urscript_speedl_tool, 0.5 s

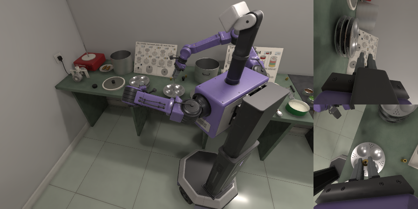R 98 698 1045, -41 91 -11, -26 0 96, 16. L -171 750 1033, -20 3 98, 0 -100 3, 13. Base. Camera 871, -4 69 72, 100 6 0

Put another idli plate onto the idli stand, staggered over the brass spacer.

speedl(in_tool([0.000, 0.000, 0.000, 0.00, 0.00, 0.00]), a=5) # right
rq_move(255) # right
speedl(in_tool([0.023, -0.004, 0.016, 0.00, 0.17, -0.01]), a=5) # left
rq_move(220) # left
set_base([0.000, 0.000, 0.000])
